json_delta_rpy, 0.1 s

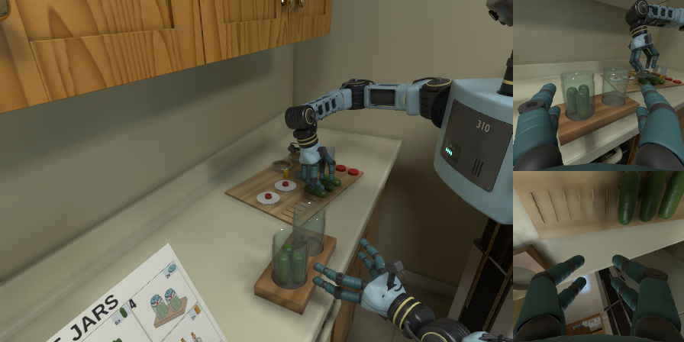R 384 -234 133, -33 2 -94, -68 -70 22, 37, tips 18 -27 131, 19 26 131, -19 27 131, -19 -27 132. L 406 129 137, 53 -85 0, -85 -53 0, 112, tips 19 66 131, 19 -66 131, -19 -66 131, -19 66 131. Base. Camera 576 637 622, 1 -89 -46, -100 0 -3

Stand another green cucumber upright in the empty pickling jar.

{"right": {"position": {"x": -3.7, "y": -11.6, "z": -7.4}, "rotation": {"roll": -2.1, "pitch": -1.3, "yaw": 1.0}}}
